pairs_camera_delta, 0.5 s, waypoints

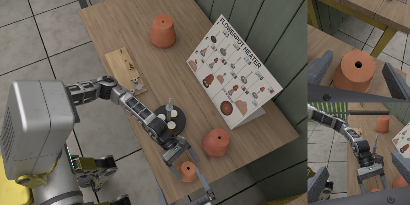R 73 227 705, -30 -63 72, 87 -49 -6, 110. L 135 257 980, 58 78 23, -73 62 -28, 87. Base. Camera 1079, -3 -44 -90

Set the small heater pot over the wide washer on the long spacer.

R: position x=+0 y=+0 z=+0 | L: position x=+1 y=+4 z=+9 rotation rx=+0.0 ry=+0.0 rz=-0.1 grip=-33 | base forward=+0 left=+0 turn_left=+0.0
